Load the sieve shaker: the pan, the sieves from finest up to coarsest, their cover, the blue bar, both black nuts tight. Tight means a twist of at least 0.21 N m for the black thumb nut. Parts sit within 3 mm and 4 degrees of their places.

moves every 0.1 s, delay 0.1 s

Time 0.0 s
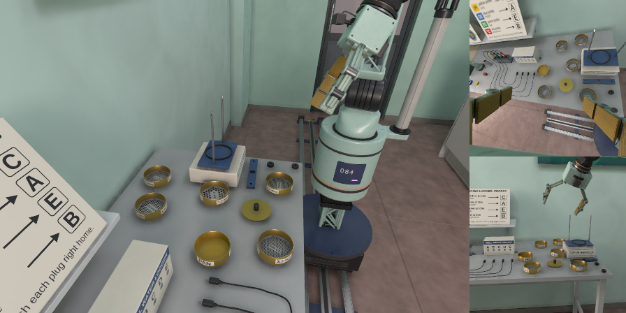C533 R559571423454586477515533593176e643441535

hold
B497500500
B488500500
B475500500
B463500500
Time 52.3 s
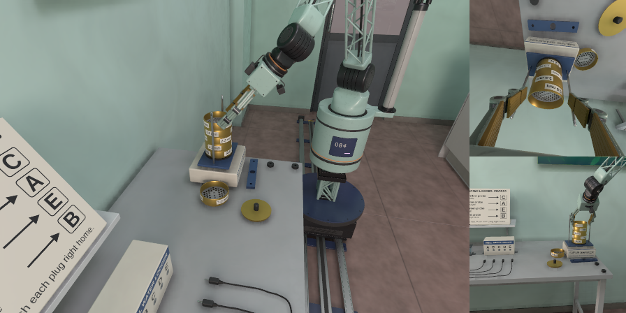C533 R500607487439578514476499403113e607459539

R505522458501521499500
R495531458500521499500
R492531460500519499500
R488532462500517499500
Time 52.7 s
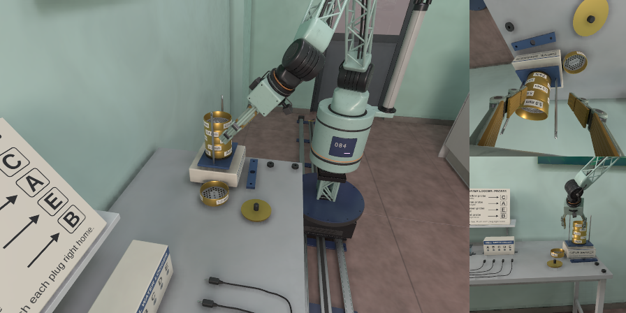C533 R504613471445578529452500412113e601472517

R487532463499517500500
R486532465499517501500
R486533466499516501500
R486535469499515501500
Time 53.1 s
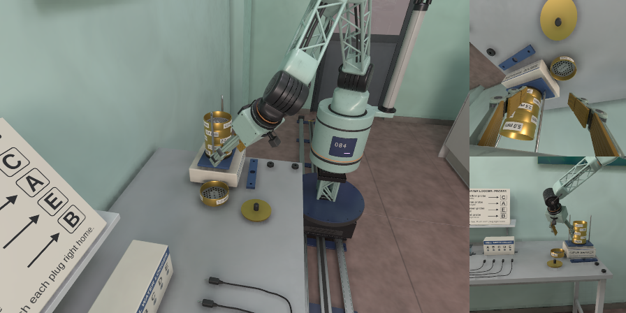C533 R499628453459579545427501432113e588494496

R486536473499514501500
R486536478498512501513
R489530489499507501500
R494521499
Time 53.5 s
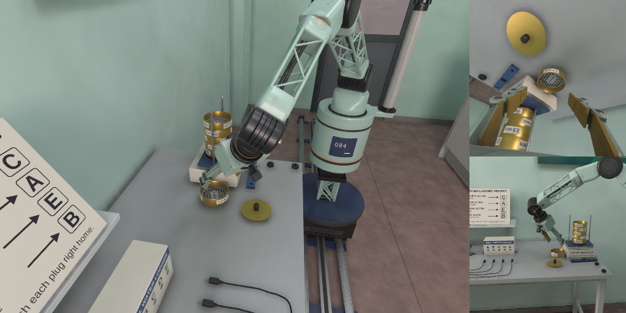C533 R493643440471580553413502450113e577519481

R498510501
R499502500
hold
R500500500499500501500
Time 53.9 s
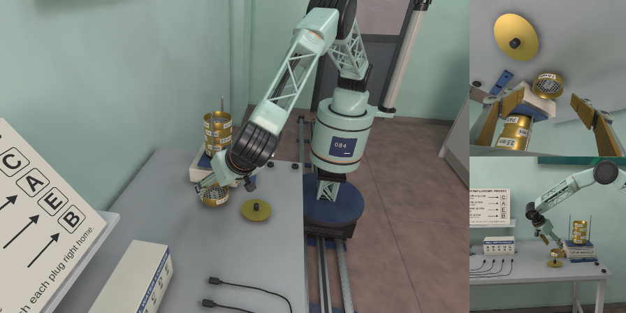C533 R492648440471580553412501452126e575523479

hold
hold
R498507504
R496515508
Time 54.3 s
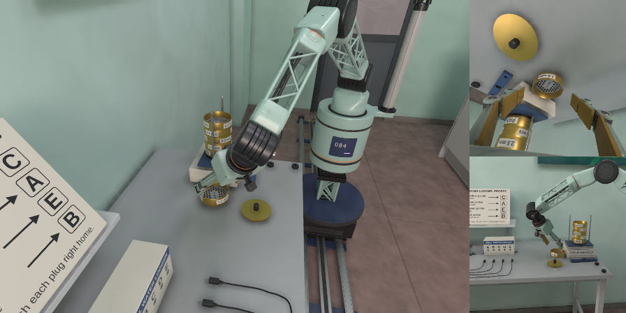C533 R492648440471580553412500452126e575522480

R494521510
R494521510
R495520509
R496517508
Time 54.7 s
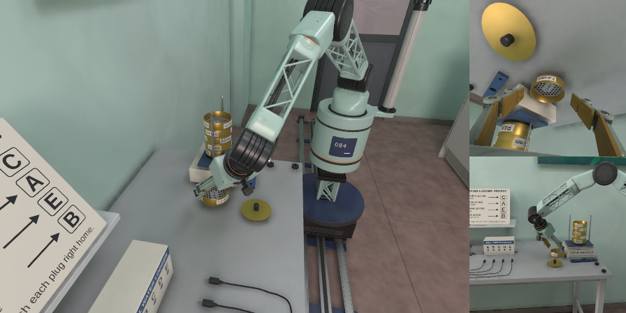C533 R490656444471580553412500452126e572525480

R497513505
R497510504
R499506502
hold
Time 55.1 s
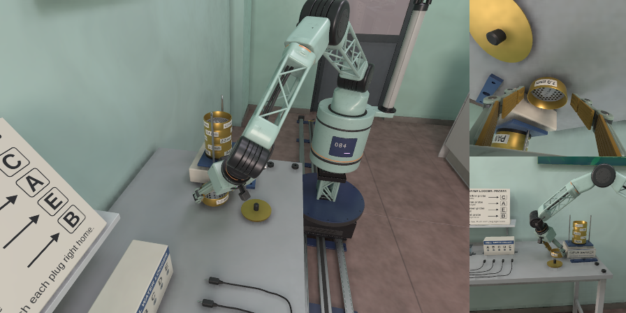C533 R488663446471580553412500452126e570528480

hold
R500500500500500500466
hold
hold
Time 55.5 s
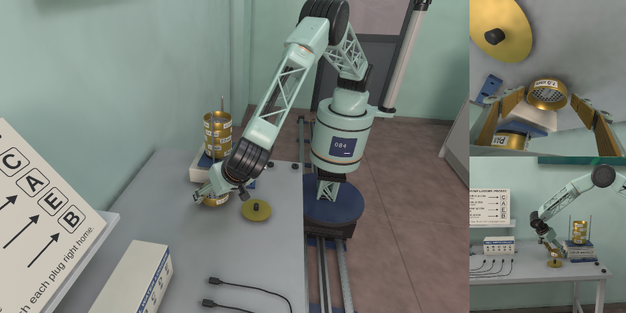C533 R488663447471580553412500452126e570528480

hold
hold
hold
hold
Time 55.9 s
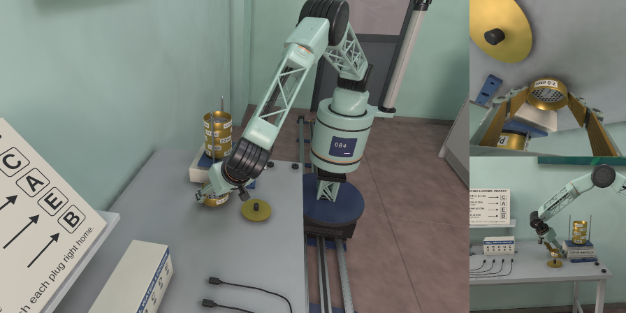C533 R488663447471580553412500452105e570528480

hold
R501488499500499500500
R502475498500498500500
R506460495499495500500
R510452494500492499500
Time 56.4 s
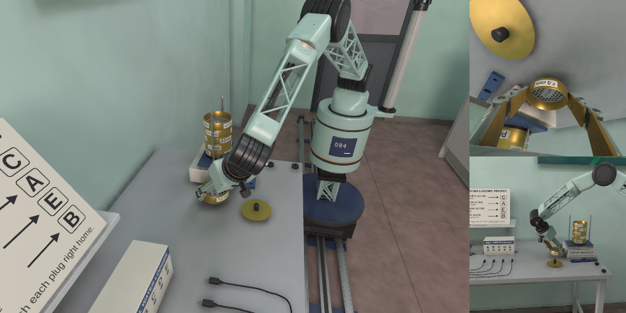C533 R489658446470580552413500450105e572524481

R515448498501489499500
R518451505501488500500
R520454512501487500500
R522455517501487500500
